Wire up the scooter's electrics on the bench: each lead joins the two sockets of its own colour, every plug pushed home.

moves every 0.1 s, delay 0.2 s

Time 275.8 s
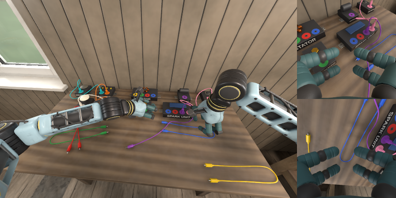C543 R549599320499599512468489594022t519481609i519520609m481519609r481480609e610567273 L496600348561557555571492430022t519519609i519481609m481481609r481519609e392573287

R472502490498450494500 L426496500478491518500
R472502491498450495500 L425495500479491518500
R473502492498450495500e484493517 L424496499481490518500
R474502493498450496500e484490516 L423496499482490518500
R474501494498450496500e481491517 L422495499484491517500
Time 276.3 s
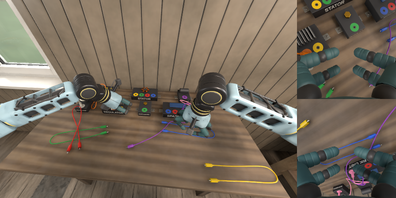C543 R536600316500600509411496546022t519481609i519520609m481519609r481480609e604564280 L464600348537585538581490443022t519519609i519481609m481481609r481519609e383562280

R474501495498450496500e479495517 L420494499485491515500
R473501497498450496500e478497517 L423494499488492512500
R472501498498450496500e476497517 L428493498492494508500
R471501499498450497500 L440494498496496505500
R470501499498450497500 L455495498
